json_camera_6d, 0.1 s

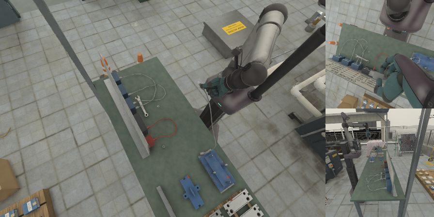R 168 -92 728, -88 15 46, 46 2 89, 4, tips 17 34 106, 19 59 109, 7 46 62, -10 43 56, -22 42 51. Base. Camera 1227, 5 -43 -90
{"arm": {"position": [0.168, -0.092, 0.728], "rotation": [-0.127, -0.988, 0.086, 0.465, 0.017, 0.885], "gripper": 0.004, "thumb": [0.017, 0.034, 0.106], "index": [0.019, 0.059, 0.109], "middle": [0.007, 0.046, 0.062], "ring": [-0.010, 0.043, 0.056], "little": [-0.022, 0.042, 0.051]}, "base": [0.000, 0.000, 0.000]}

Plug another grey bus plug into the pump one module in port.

{"arm": {"position": [0.121, -0.096, 0.787], "rotation": [-0.191, -0.982, -0.008, 0.465, -0.098, 0.880], "gripper": 0.000, "thumb": [0.020, 0.052, 0.095], "index": [0.022, 0.041, 0.096], "middle": [0.007, 0.046, 0.062], "ring": [-0.011, 0.042, 0.056], "little": [-0.021, 0.042, 0.051]}, "base": [0.000, 0.000, 0.000]}
